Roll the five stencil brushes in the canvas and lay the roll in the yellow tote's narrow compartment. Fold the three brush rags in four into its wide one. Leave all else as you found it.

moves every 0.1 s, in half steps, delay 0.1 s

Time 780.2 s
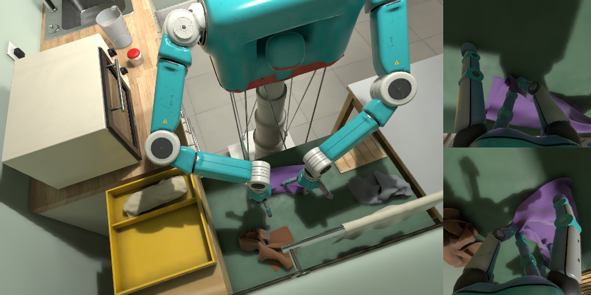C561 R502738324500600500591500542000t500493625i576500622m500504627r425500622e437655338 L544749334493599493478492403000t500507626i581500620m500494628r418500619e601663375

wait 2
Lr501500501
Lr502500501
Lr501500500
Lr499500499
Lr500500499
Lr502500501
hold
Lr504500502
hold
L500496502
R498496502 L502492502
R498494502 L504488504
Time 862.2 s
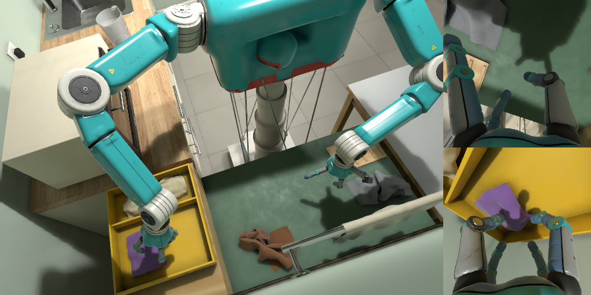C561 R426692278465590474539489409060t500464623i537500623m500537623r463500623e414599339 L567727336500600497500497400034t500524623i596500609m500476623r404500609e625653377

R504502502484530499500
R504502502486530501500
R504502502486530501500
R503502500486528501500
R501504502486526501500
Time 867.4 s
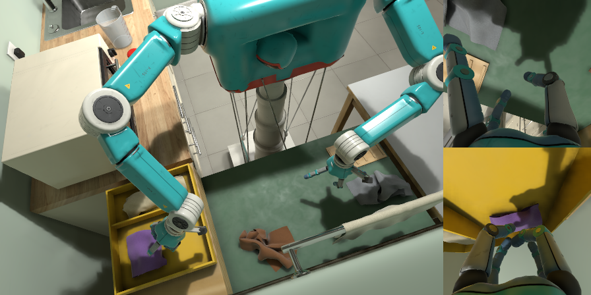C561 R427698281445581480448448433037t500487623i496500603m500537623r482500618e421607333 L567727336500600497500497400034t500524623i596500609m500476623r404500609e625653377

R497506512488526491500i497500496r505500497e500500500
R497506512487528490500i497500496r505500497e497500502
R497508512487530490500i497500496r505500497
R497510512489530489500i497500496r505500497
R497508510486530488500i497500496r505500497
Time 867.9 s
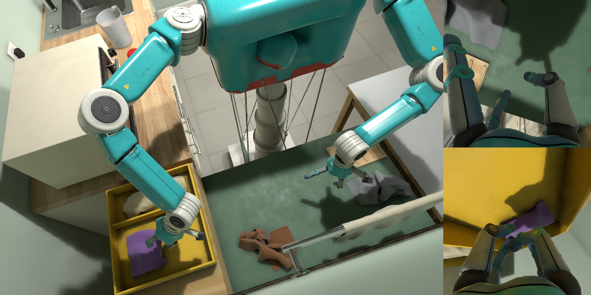C561 R427701284448584485427447456036t500487623i492500597m500537623r488500614e419608334 L567727336500600497500497400034t500524623i596500609m500476623r404500609e625653377

R498510507486530488500i497500496r504500497
R499510506487528490500i497500496r504500498
R498510504492520493500i497500496r504500498
R497510502496510495500i497500496
R496510501i498500496r503500499
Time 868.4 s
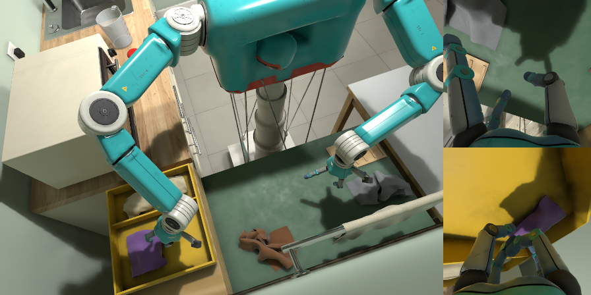C561 R426704285452587488416450478036t500487623i488500592m500537623r494500611e418611335 L567727336500600497500497400034t500524623i596500609m500476623r404500609e625653377

R493510500i498500496r503500499
R493510500i498500495r503500498
R493510500r503500498
R493510500i498500495r503500498
R493508500i498500496r503500499
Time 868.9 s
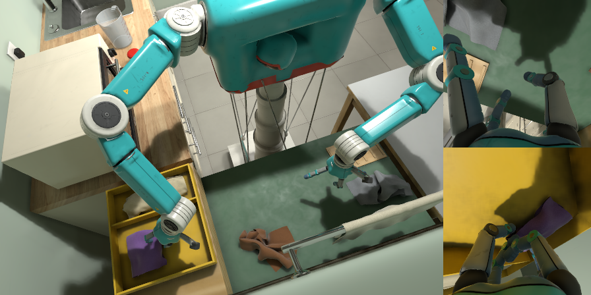C561 R424708285452587488416450478036t500487623i485500586m500537623r498500609e418613335 L567727336500600497500497400034t500524623i596500609m500476623r404500609e625653377

Ri498500496r503500499
Ri498500496r503500499
Ri499500496r503500498
Rr503500498
Ri500500497r508500495
R494498499r508500495
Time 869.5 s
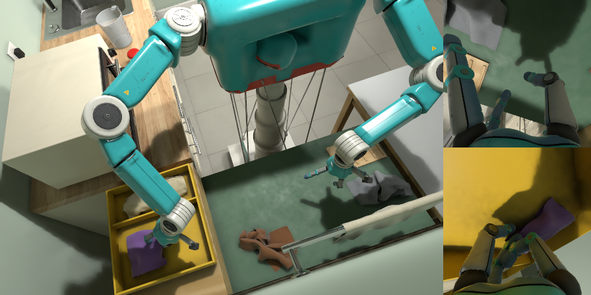C561 R424709284452587488416450478036t500487623i483500580m500537623r502500607e418613335 L567727336500600497500497400034t500524623i596500609m500476623r404500609e625653377

R489498499i500500499r507500495
R486498498r507500494
R486496498r506500495
R486496498
R486496498t500502499
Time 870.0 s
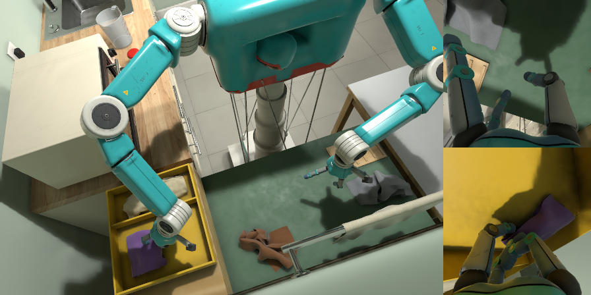C561 R421709284452587488416450478037t500487623i483500578m500537623r511500602e417614335 L567727336500600497500497400034t500524623i596500609m500476623r404500609e625653377

R488498497t500503498
R490496497t500503497
R494494495
R497490492498500501500e508496494
R498490491t500501499
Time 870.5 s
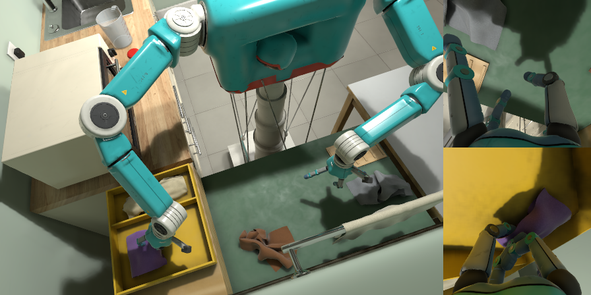C561 R418708282452587488416450478033t500490620i483500578m500537623r511500602e417613335 L567727336500600497500497400034t500524623i596500609m500476623r404500609e625653377

R500490493
hold
hold
R498496501
Rt500500501
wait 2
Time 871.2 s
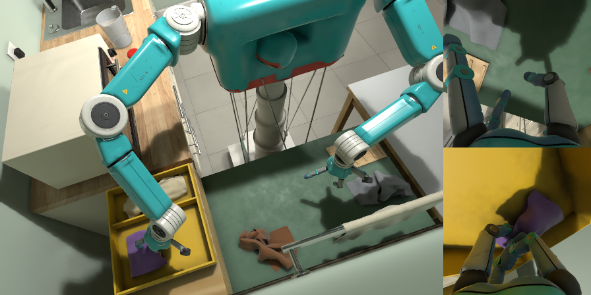C561 R418707281452587487416450478033t500491620i483500578m500537623r511500602e417613335 L567727336500600497500497400034t500524623i596500609m500476623r404500609e625653377

hold
R500496497
R501496492
R501496489
R501496489
R503496488
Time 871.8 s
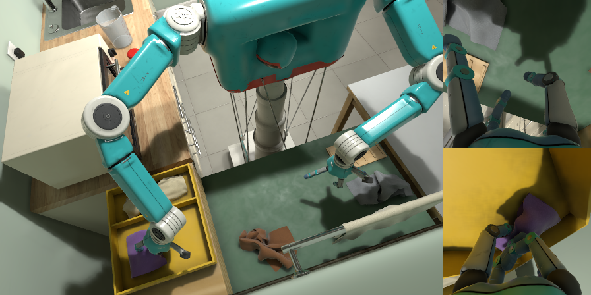C561 R418707278452587487416450478033t500491620i483500578m500537623r511500602e418614334 L567727336500600497500497400034t500524623i596500609m500476623r404500609e625653377

R502496486
R502496483
R504496482
R503496485
R503496485
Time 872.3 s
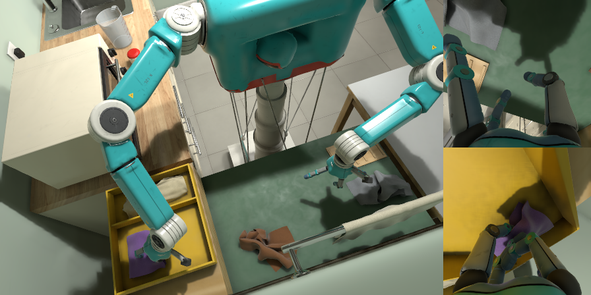C561 R419706273452587488416450478033t500491620i483500578m500537623r511500602e421616333 L567727336500600497500497400034t500524623i596500609m500476623r404500609e625653377

R503496485
R503496488
R503496490
R501498492
hold
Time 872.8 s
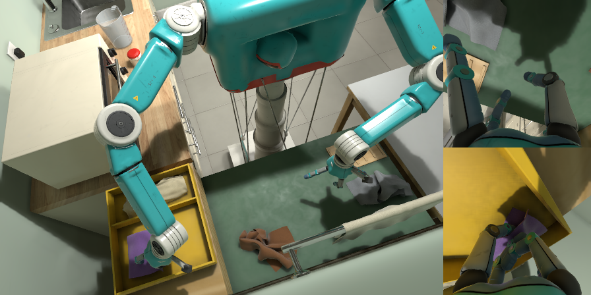C561 R420706269452587488416450478033t500491620i483500578m500537623r511500602e424618331 L567727336500600497500497400034t500524623i596500609m500476623r404500609e625653377

R500496500
hold
hold
R500498497
R501498492
R503498490
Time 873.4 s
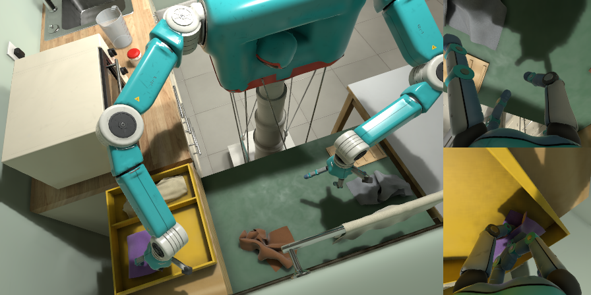C561 R420706268452587487416450478033t500491620i483500578m500537623r511500602e425619331 L567727336500600497500497400034t500524623i596500609m500476623r404500609e625653377

R504498489
R503498488
R503498488
R503498488
R503496490
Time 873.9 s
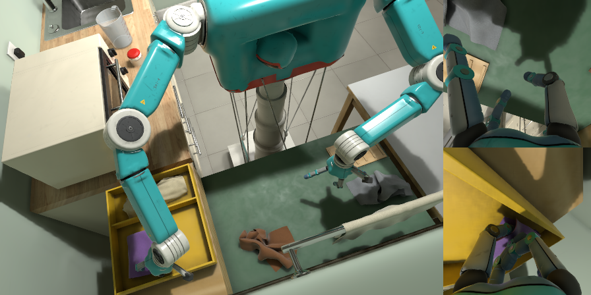C561 R421707264452587488416450478033t500491620i483500578m500537623r511500602e429621330 L567727336500600497500497400034t500524623i596500609m500476623r404500609e625653377

hold
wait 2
Rt500512496m500493502
Rm500494502
Rm500493501
Rm500491500
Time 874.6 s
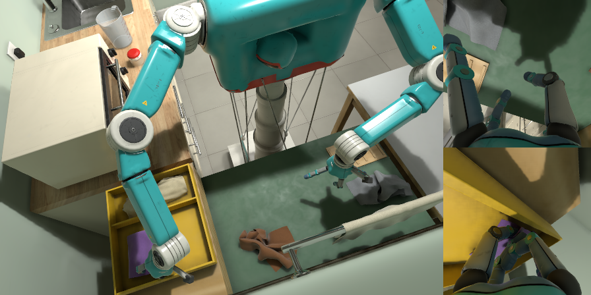C561 R421706264452587487416450478019t500500618i483500578m500532625r511500602e429622330 L567727336500600497500497400034t500524623i596500609m500476623r404500609e625653377

Rm500490499
Rm500490499
Rm500490498
Rt500503498m500490498
R498498501t500503497m500490498
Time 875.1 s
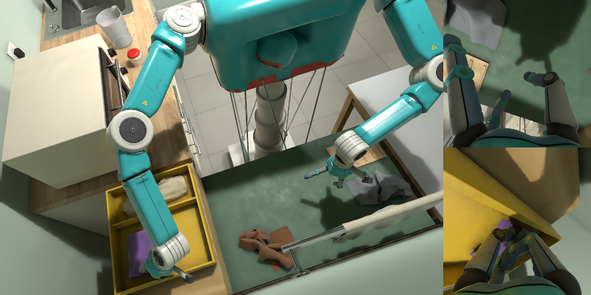C561 R421706264452587487416450478006t500501618i483500578m500520624r511500602e429622330 L567727336500600497500497400034t500524623i596500609m500476623r404500609e625653377

Rm500490497
Rm500490497
Rt500503497m500490496
Rm500490496
Rm500489495
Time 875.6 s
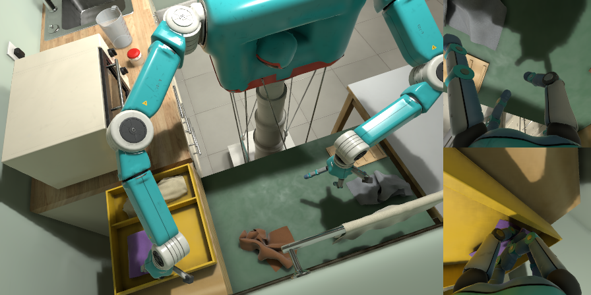C561 R421707264452587487416450478000t500499617i483500578m500511622r511500601e429622329 L567727336500600497500497400034t500524623i596500609m500476623r404500609e625653377

Rt500504496
Rt500505496m500489495
hold
Rm500489495
hold
R500494503m500488494
R500488503t500505497
R501482502 L500496503
R502478503 L501494504
R501476504m500488493
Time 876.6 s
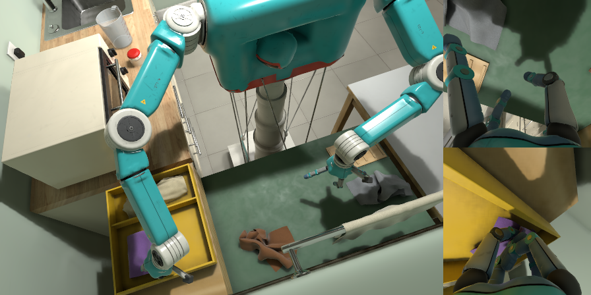C561 R422704264452587487416450478000t500499618i483500578m500510623r511500601e428620330 L567727337500600497500497400034t500524623i596500609m500476623r404500609e625653377

R500476507t500504498e494476502 L501494504
R503474508 L502494506
R503470508t500505496 L502494506
R505468509500498500500 L500492507
R507466512499492496500 L499492508496496505500
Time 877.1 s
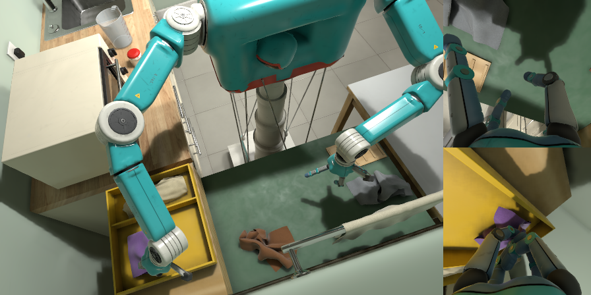C561 R423697265452587487416450477000t500499618i483500578m500510623r511500601e426613331 L567726338500600497500497400034t500524623i596500609m500476623r404500609e627653377

R508458514498486491500 L502490509494492512500
R509452518498480491500t500506496 L504490512492488516500
R513446523498478491500 L503488518491486517500
R516442528497476490500 L502488519491486517500
R519440531497476490500 L503486520490486520500
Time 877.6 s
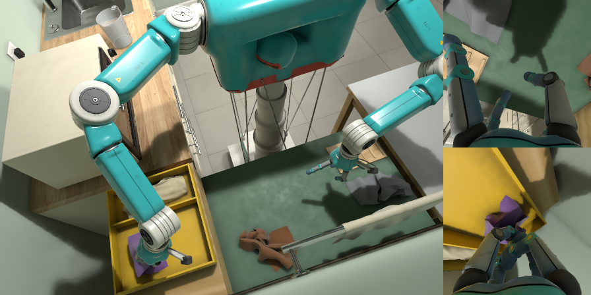C561 R426684270462590477418456463000t500499618i483500578m500510623r511500601e414602338 L568724341486598489512490401034t500524623i596500609m500476623r404500609e635654384

R524440535497476490500e459456542 L503486523490486520500
R526444538497474490500e462462542 L503488523490486520500
R530450540497472487500t500505496e463472541 L501490522489484521500
R535456539501472484500 L499490521489484521500
R544460541503470485500 L498492524487484523500
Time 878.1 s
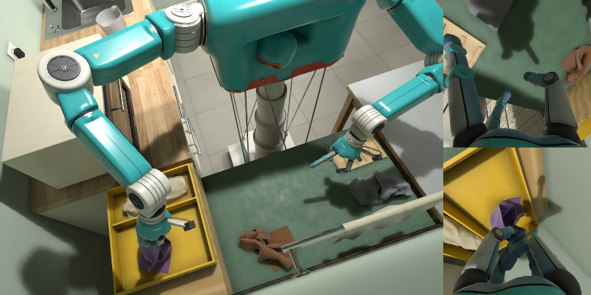C561 R435670280481593468425465443000t500499617i483500578m500510623r511500601e404593350 L568721346470592476529485405034t500524623i596500609m500476623r404500609e645658397

R553464545507468482500t500505497 L498494524488482524500
R562464548508468481500 L498494527488482524500
R569468550507468482500 L497494525488482524500
R574472554507468482500t500504498 L497494525488482524500
R576474553508468481500 L497494525485482524500
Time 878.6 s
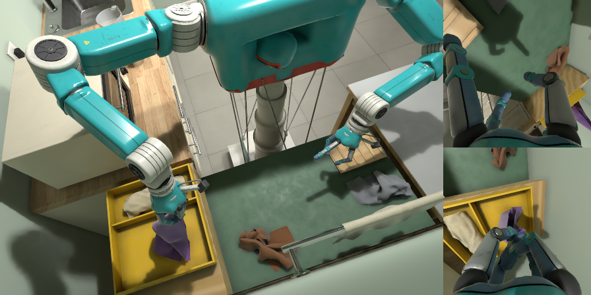C561 R453662293506596471442480421000t500499618i483500578m500510623r511500601e399590356 L567719352455580460549484414034t500524623i596500609m500476623r404500609e650664414

R577478552508468481500t500505496e502488503 L497496525485484524500
R576484550505468481500 L497498522488484524500
R573490545504470482500 L496498521490484520500
R566496543502472483500 L495500519491486517500
R564500541499476483500t500506496 L495500516492490516500
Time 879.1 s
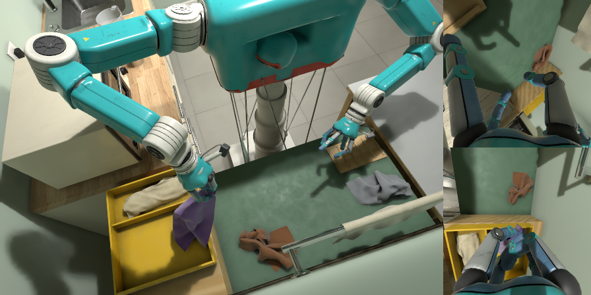C561 R474658306529594481465492407000t500499617i483500578m500510622r511500601e400589355 L566718358448564444564487425034t500524623i596500609m500476623r404500609e649672433

R563500540498478484500 L495500516493492513500
R559500538498478484500 L495498514494490512500
R558500536498478484500 L495498514494490512500
R557502535499480486500 L494498512493492510500
R556504533497480487500e519502478 L494500512495492509500
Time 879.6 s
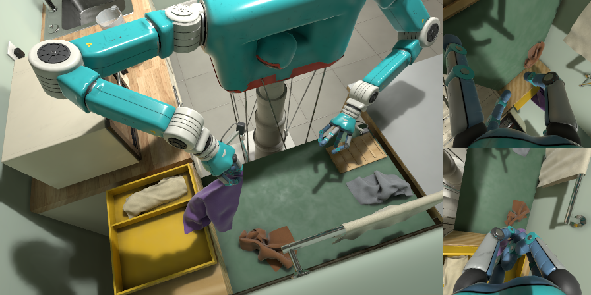C561 R492659317546588487484494401000t500499617i483500578m500510623r511500601e403591351 L564718361446554436572491431034t500524623i596500609m500476623r404500609e645676445

R553504530497482487500t500505496 L496500511496492511500
R550506529497482487500 L496500511496492511500
R546508527499484488500t500505497 L495500509495494509500
R545508526499484488500 L496498508496494508500
R544508524499484488500 L498498507496494508500
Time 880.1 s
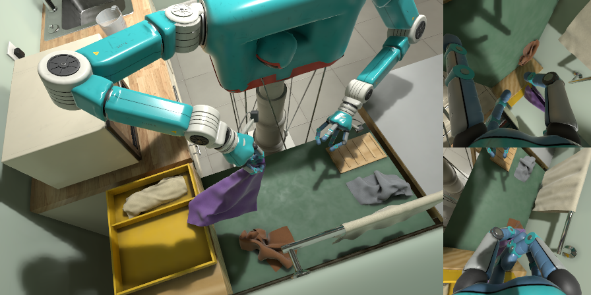C561 R506661324558582494500493400000t500499617i483500578m500510623r511500601e409593344 L563718363446547430577495437034t500524623i596500609m500476623r404500609e640679453

R543508523499484488500 L496498508495494509500
R540510522499486488500t500504498 L493500508496494508500
R540512522497486490500e526512478 L495498506496494508500
R540512520497486490500t500505496 L496498505495494506500
R536510518498488491500 L496500505496494505500
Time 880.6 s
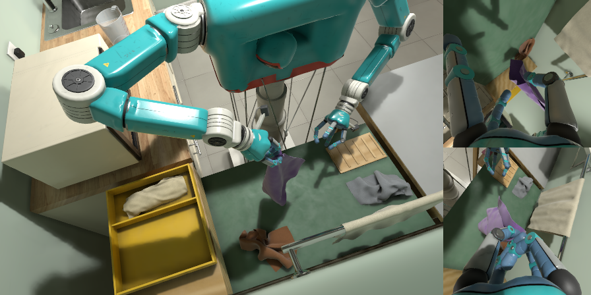C561 R518665330566575502514490401000t500499618i483500578m500510623r511500601e416598338 L562718364446539425581499441034t500524623i596500609m500476623r404500609e635681460

R520506513501494494500 L498498504498496504500
hold
L498498501
Rt500506496
R500498500
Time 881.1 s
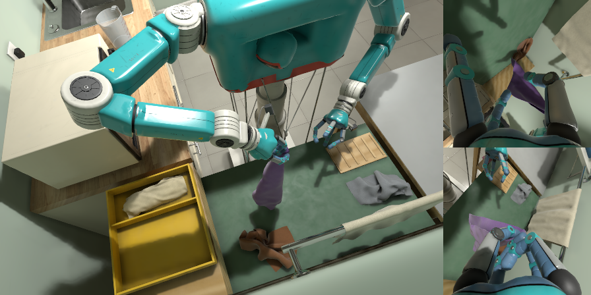C561 R520666332568573504516490402000t500499617i483500578m500510623r511500601e417599337 L562718365447538424582500443034t500524623i596500609m500476623r404500609e633682462

hold
R500498500
R499498498t500505496
hold
hold
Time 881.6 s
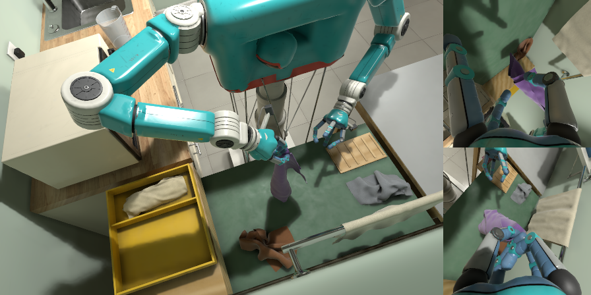C561 R520666331568574504516490402000t500499617i483500578m500510623r511500601e417599337 L562718365447538424582500443034t500524623i596500609m500476623r404500609e633682462

Rt500505497
hold
E501500
Rt500504498 E514503
E541508
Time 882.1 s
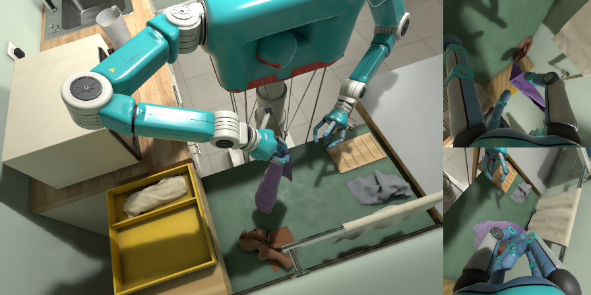C561 R520666331568574504516490402000t500499617i483500578m500510623r511500601e417599337 L562718365447538424582500443034t500524623i596500609m500476623r404500609e633682462

E574515
Rt500505496 E601520
E614523
E609522
E586517
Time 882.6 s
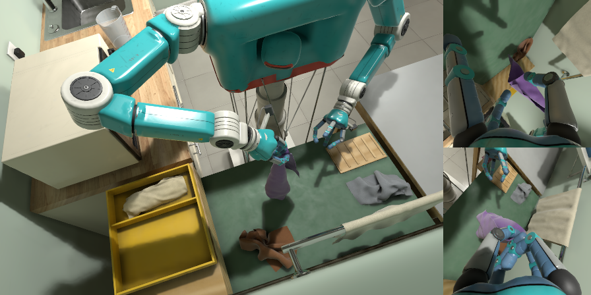C561 R520666331568574504516490402000t500499617i483500578m500510622r511500601e417599337 L562718365447538424582500443034t500524623i596500609m500476623r404500609e633682462

Rt500506496 E552510
hold
hold
hold
R500498502
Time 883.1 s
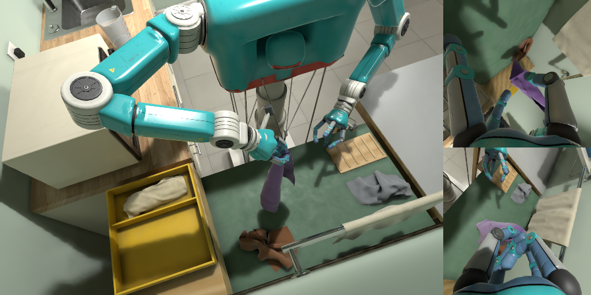C561 R520666331568574504516490402000t500499617i483500578m500510623r511500601e417599337 L562718365447538424582500443034t500524623i596500609m500476623r404500609e633682462

Rt500505496
hold
hold
Rt500505497
hold
